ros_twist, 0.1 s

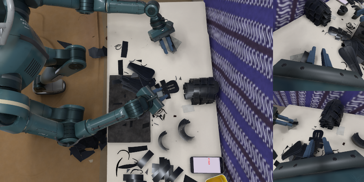R 597 -82 99, 57 48 -66, 61 -79 -5, 28. L 639 146 58, 36 -63 -68, -87 -49 -1, 20. Camera 507 -448 1279, -2 31 -95, 100 -2 -2

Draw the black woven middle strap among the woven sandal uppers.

right_twist: {linear: {x: 0.000, y: 0.000, z: 0.000}, angular: {x: 0.00, y: 0.00, z: 0.00}}
right_gripper: {position: 0.028}
left_twist: {linear: {x: -0.009, y: -0.217, z: 0.008}, angular: {x: 0.06, y: 0.02, z: 0.34}}
left_gripper: {position: 0.020}
